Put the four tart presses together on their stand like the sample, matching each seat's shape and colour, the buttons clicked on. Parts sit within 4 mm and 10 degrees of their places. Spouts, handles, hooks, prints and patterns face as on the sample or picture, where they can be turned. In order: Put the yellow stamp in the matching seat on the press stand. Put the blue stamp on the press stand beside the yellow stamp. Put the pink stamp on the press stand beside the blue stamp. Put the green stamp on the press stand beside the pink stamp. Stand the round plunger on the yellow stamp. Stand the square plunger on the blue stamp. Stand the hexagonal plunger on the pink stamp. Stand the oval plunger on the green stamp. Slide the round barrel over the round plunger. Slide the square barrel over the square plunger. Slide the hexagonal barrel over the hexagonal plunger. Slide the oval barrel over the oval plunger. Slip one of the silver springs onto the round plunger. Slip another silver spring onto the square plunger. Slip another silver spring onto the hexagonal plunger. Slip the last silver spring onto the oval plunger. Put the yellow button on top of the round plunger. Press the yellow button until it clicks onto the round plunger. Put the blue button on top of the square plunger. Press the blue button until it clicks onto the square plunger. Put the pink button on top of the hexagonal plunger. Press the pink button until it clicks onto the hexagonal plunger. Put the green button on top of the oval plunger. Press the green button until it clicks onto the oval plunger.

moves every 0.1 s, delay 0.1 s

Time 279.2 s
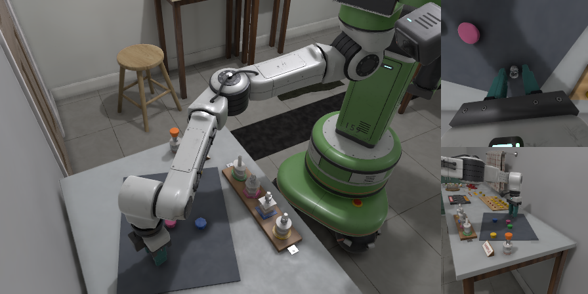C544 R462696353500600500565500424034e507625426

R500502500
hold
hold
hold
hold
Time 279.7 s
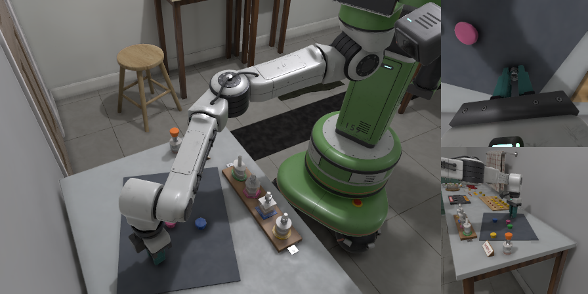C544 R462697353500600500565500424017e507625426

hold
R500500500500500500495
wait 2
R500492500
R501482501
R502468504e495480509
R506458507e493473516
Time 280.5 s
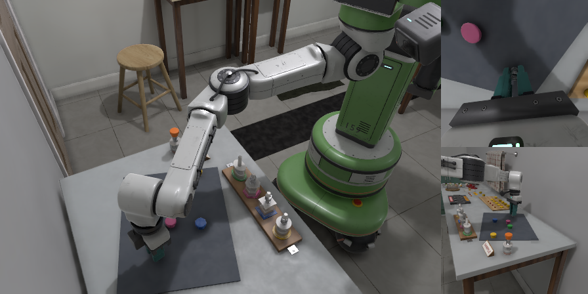C544 R462692354500600500565500424017e507624426

R511453515e491470527
R518455523
R524463532
R530473538
R533484542e495486553
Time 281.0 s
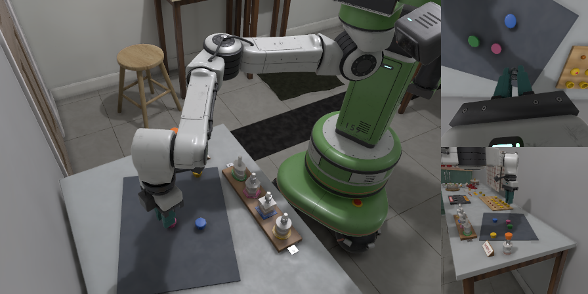C544 R473669367499600500565500424017e501608449

R535491544e499487554
R535496545e502489553
R536499545
R536500545
R536500545e509496547
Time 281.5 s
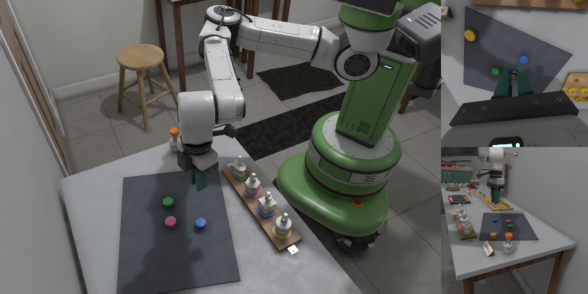C544 R492666391499600500565500424017e503603476

R535501545e512494547
R535501545
R534502543
R533503540
R527506534
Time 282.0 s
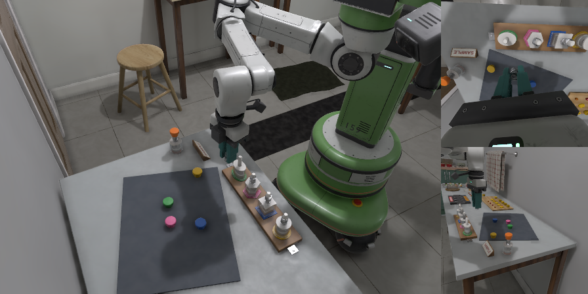C544 R509667412499600500565500424017e509602495

R521509526e513501526
R512511514e507502514
R504510505e501507503
R500507500e499505501
Re499502499
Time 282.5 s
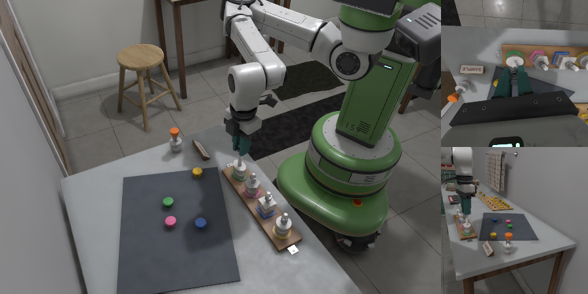C544 R516672421500600500565500424017e514604506

hold
hold
hold
R500504500
R500509500
R500513500
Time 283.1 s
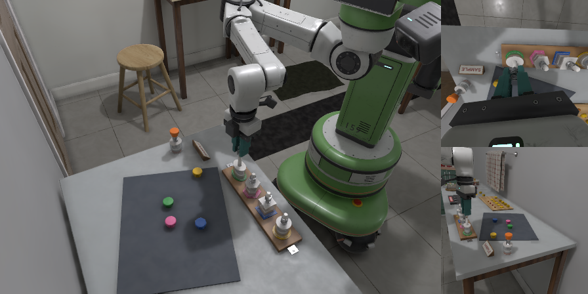C544 R516673421500600500565500424017e514606506

R500514500
R500514500
R500514500
R500513500
R501511500
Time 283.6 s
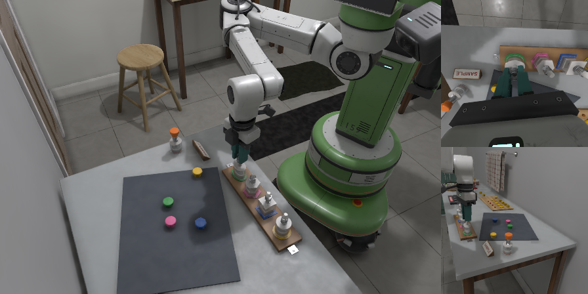C544 R516681421500600500565500424017e513611506

R501508500
R500505500
hold
hold
R500500500500500500513
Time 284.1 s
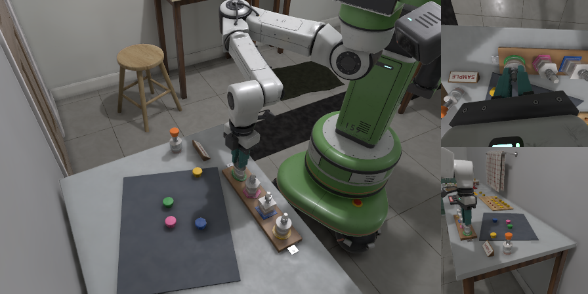C544 R516684421500600500565500424017e513613506

R500499500
hold
hold
hold
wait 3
R500493500500500500515
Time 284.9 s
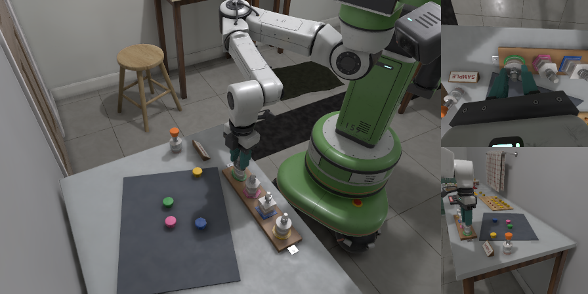C544 R516683421500600500565500424030e513613506

R499486500
R494478500
R486474501e503480501
R471480502e503484502
R456491502e501494501
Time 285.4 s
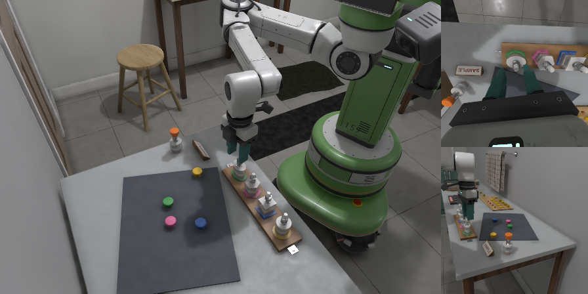C544 R511674421500600500565500424045e514605506

R449502502
R451508502
R459519502
R469529501
R482532500
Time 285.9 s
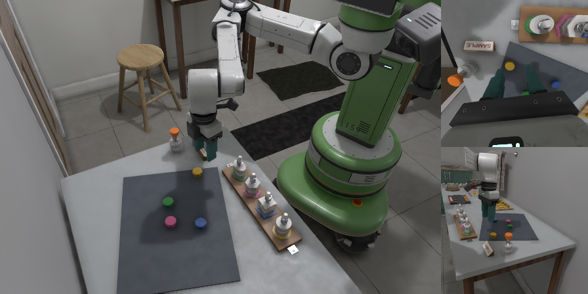C544 R487678422501600500565500424045e512612504

R493528500e498515498
R498519500e499510500
R500512500e499506501
R501506500
R500501500
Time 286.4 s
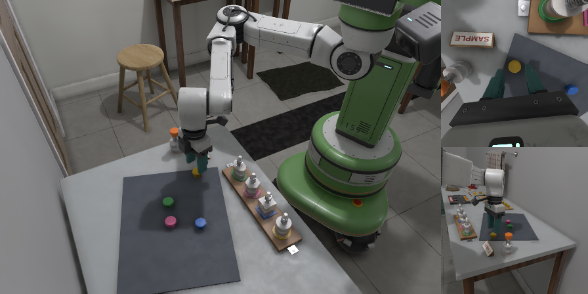C544 R484690422500600500565500424045e511617503

R500500500
hold
hold
R500503500
R500508500
R500512500
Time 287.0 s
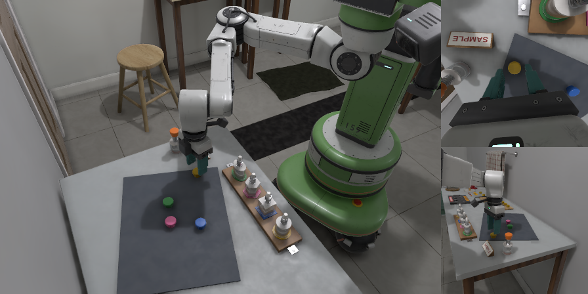C544 R484691422500600500565500424045e511617503

R500514500
R500512500
R501508500500500500476
R501504500
R500502500
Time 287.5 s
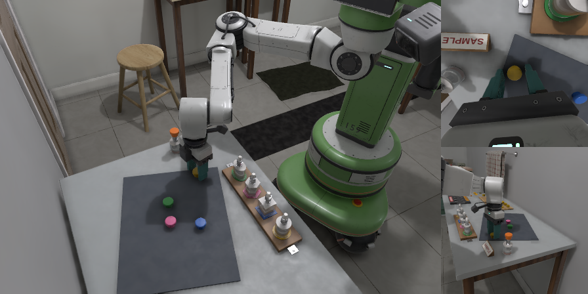C544 R484697422500600500565500424045e511621502

hold
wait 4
R500500500500500500490
hold
hold
R500493500
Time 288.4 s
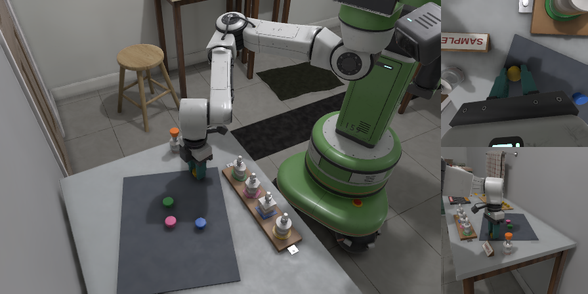C544 R484697422500600500565500424028e511622502

R501484500
R503472498e500480502
R505462496e500474500
R511457491500500500500e499473496
R518457485e498473492
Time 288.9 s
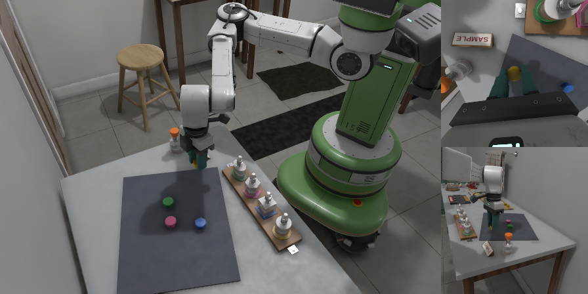C544 R487681420500600500565500424028e511612502

R526462478
R531470472
R536480469
R538488467
R539494466e490492467
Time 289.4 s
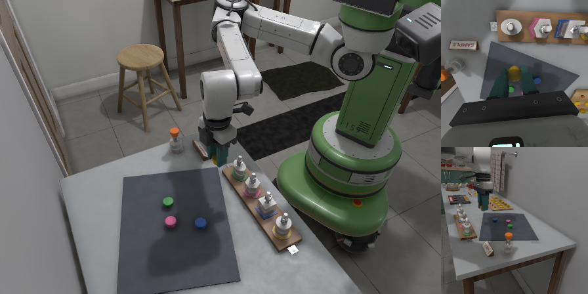C544 R501668407500600500565500424028e508604494

R540497466e490494464
R540499466e491496461
R540500465e492498459
R540501465e494498455
R539501466e496499455
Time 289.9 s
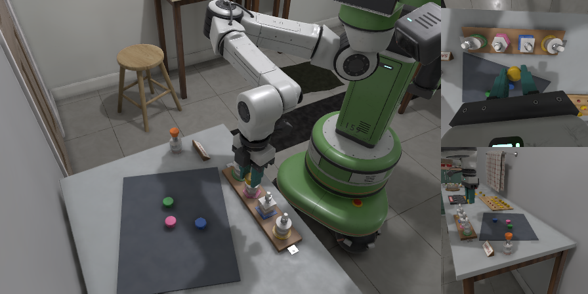C544 R523667388500600500565500424028e503601474

R537502468e499500454
R535503470e501501456
R528505475
R521508482
R511510491
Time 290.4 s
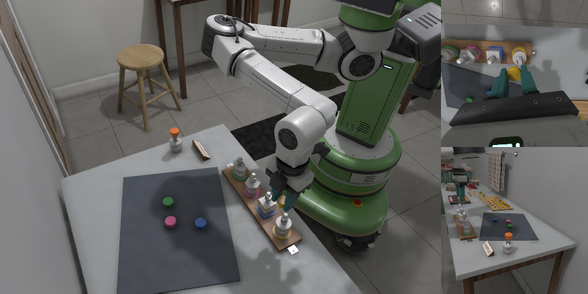C544 R541669372500600500564500424028e502602448

R504509497
R500505500
R500502500
hold
hold
hold
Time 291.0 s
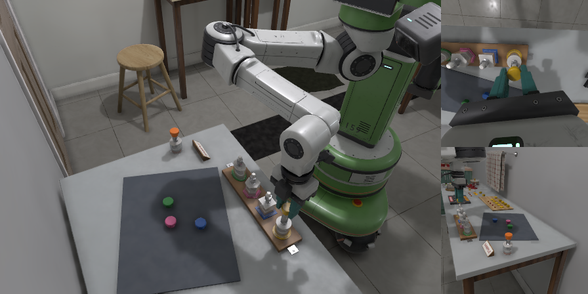C544 R542672371500600500565500424028e502604447

R500503501
R500506501
R499507500
R500507500
R500508500
R500509500
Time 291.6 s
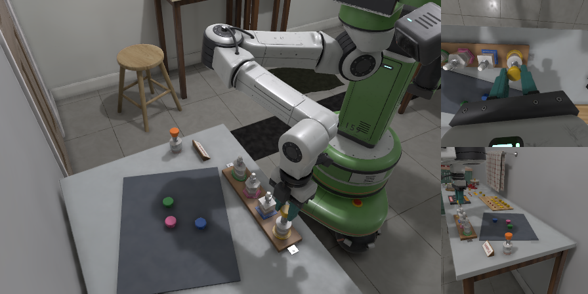C544 R542676371500600500565500424028e502606447

R500508500
R500507500
R500508500
R500509501
hold
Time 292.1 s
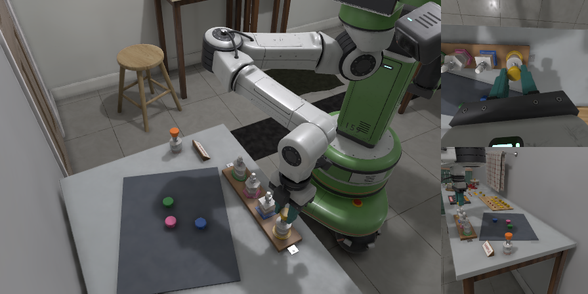C544 R542677371500600500565500424028e502607446

hold
R501513501
R501516501e500505498
R501519502e500506498
R500519502e499511499
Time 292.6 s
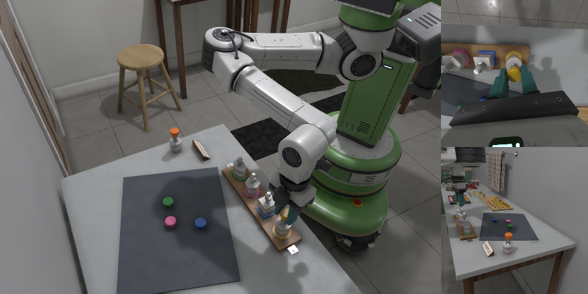C544 R542679371500600499565500424029e502608446

R500517502e499512499
R500515502e500509498
R501515502
hold
hold
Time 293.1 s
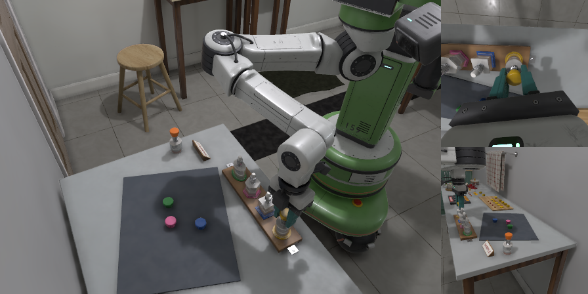C544 R542681371500600499565499424028e502609446

R501505502501500500513
R501500502
R501500502
R500500501
hold
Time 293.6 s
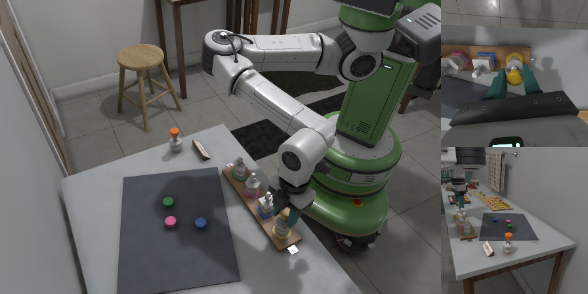C544 R542681371500600500565500424041e502609446

hold
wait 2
R500495500
R500489500
R500483500
R500481500500500500460
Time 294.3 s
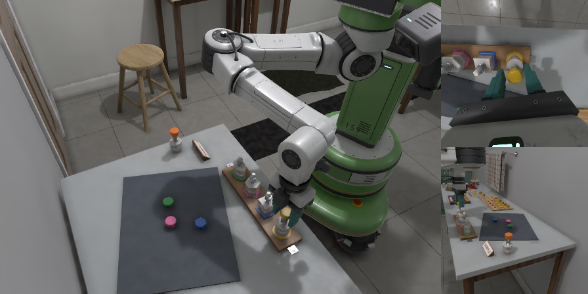C544 R542678371500600500565500424041e502607447

R500484500
R500490501
R500495500
hold
hold
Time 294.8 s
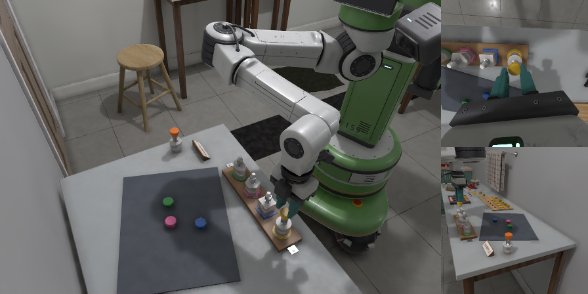C544 R542672371500600500565500424017e502604447

hold
hold
hold
R501503500
R501507500
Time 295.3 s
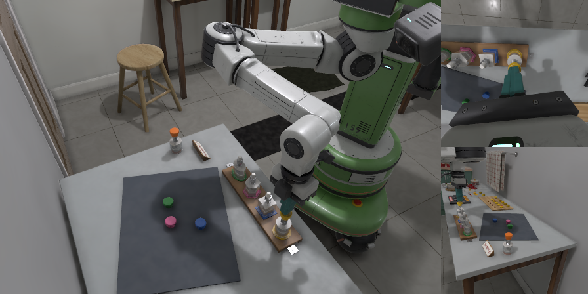C544 R542672371500600500565500424000e502604447

R500509500e500501499
R500509500e500501499
R500511501e499507500
R500514501e499510499
R500516501
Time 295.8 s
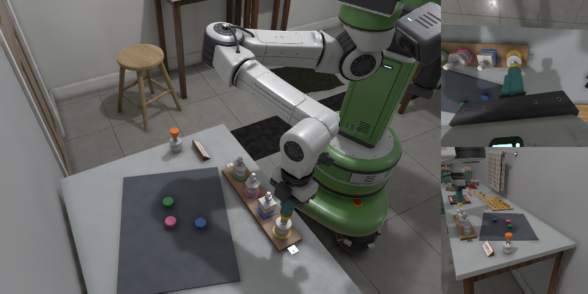C544 R542674371499600499565500424000e502605446

R500518502
hold
R500517502
hold
hold
R500506502
